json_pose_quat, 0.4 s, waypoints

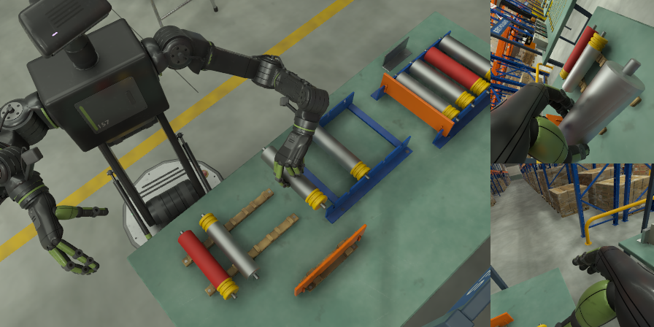R 482 -145 423, 42 61 -67, 86 -50 9, 96, tips 15 -12 123, 21 106 124, 4 106 125, -13 107 122, -28 104 102. L 462 336 134, 41 -5 -91, -16 98 -13, 43, tips 16 -18 124, 24 -76 125, 6 -76 125, -10 -42 56, -22 -42 51. Base. Camera 907 37 1240, -44 16 -88, 50 86 -9
{"right": {"position": [0.482, -0.145, 0.423], "rotation": [0.169, -0.782, -0.470, -0.372], "gripper": 0.096, "thumb": [0.015, -0.012, 0.123], "index": [0.021, 0.106, 0.124], "middle": [0.004, 0.106, 0.125], "ring": [-0.013, 0.107, 0.122], "little": [-0.028, 0.104, 0.102]}, "left": {"position": [0.462, 0.336, 0.134], "rotation": [0.207, -0.092, 0.973, -0.046], "gripper": 0.043, "thumb": [0.016, -0.018, 0.124], "index": [0.024, -0.076, 0.125], "middle": [0.006, -0.076, 0.125], "ring": [-0.010, -0.042, 0.056], "little": [-0.022, -0.042, 0.051]}, "base": [0.000, 0.000, 0.000]}

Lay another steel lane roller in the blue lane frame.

{"right": {"rotation": [0.169, -0.782, -0.470, -0.373]}, "left": {"position": [0.445, 0.426, 0.124], "rotation": [0.211, -0.094, 0.972, -0.039], "gripper": 0.028, "thumb": [0.019, -0.068, 0.101], "index": [0.021, -0.049, 0.117], "middle": [0.005, -0.051, 0.116]}, "base": [0.000, -0.001, 0.000]}
